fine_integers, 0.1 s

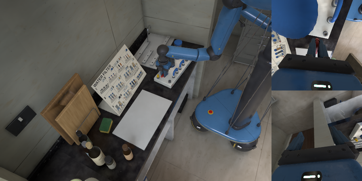R 355 -82 912, 27 13 -95, -43 90 0, 94. L 238 531 890, 1 -1 -100, -88 -48 -1, 13. Base. Camera -616 1003 1988, 59 -17 -79, -43 -89 -13
35490,-8231,91235,-6342,27729,956,9400,23776,53085,88985,27003,-15963,299,1307,0,0,0

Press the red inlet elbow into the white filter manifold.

35519,-8231,91233,-6342,27728,958,9400,21686,50914,87560,26867,-16201,104,0,3,-10,-2
